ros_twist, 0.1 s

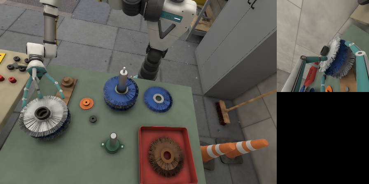R 549 -488 145, 82 57 -6, -5 -3 -100, 124, tips 0 13 191, 83 48 199, -84 48 199. Base. Camera 785 -73 782, -54 3 -84, -22 96 17

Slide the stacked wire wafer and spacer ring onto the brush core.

twist: {linear: {x: 0.085, y: 0.057, z: -0.001}, angular: {x: 0.00, y: 0.00, z: 0.00}}
gripper: {position: 0.124}
thumb: {thumb_x: 0.000, thumb_y: 0.000, thumb_z: 0.000}
index: {index_x: 0.000, index_y: 0.000, index_z: 0.000}
middle: {middle_x: 0.000, middle_y: 0.000, middle_z: 0.000}
cmd_vel: {linear: {x: 0.000, y: 0.000}, angular: {z: 0.00}}
